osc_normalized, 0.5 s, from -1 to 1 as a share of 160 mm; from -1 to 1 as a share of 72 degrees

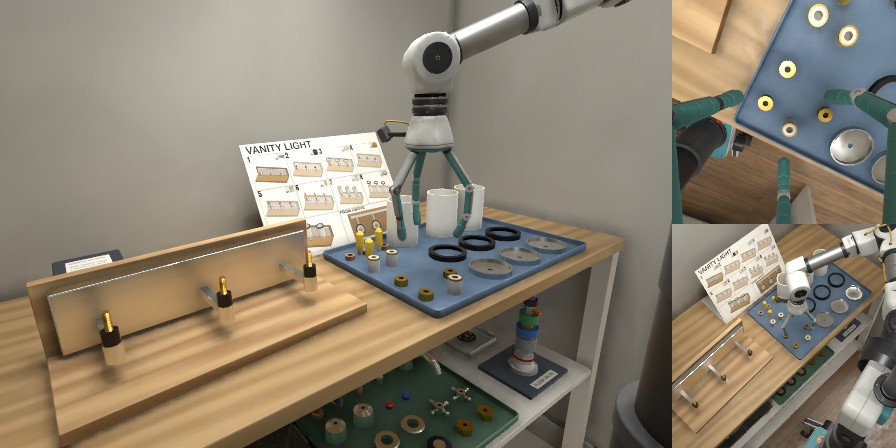R 413 -283 131, 0 0 -100, -22 -98 0, 99, tips 0 -56 200, 49 28 200, -49 28 200. Base. Camera 36 349 369, 66 -69 -30, -73 -68 -3

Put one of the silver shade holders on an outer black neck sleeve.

[-0.237, -0.637, -0.212, 0.000, -0.001, 0.094, -0.14, 0.000, 0.000, 0.000, 0.000, 0.000, 0.000, 0.000, 0.000, 0.000, 0.000, 0.000, 0.000]
